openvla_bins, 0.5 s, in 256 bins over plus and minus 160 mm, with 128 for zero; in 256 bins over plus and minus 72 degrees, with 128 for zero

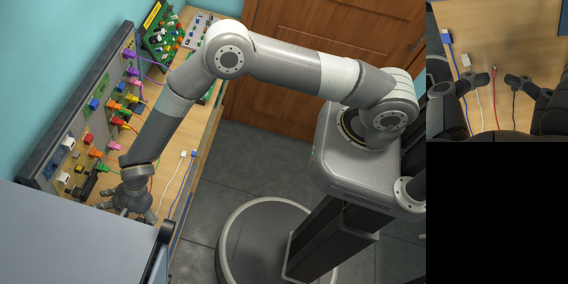R -260 246 1126, -21 66 72, -91 -41 11, 25, tips 0 -25 158, 30 125 157, 0 24 160, -30 125 157. Base. Camera 1946, 11 -55 -83

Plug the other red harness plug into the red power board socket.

131 134 144 128 130 131 42 128 128 128 128 128 128 128 128 128 128 128 128 128 128 128
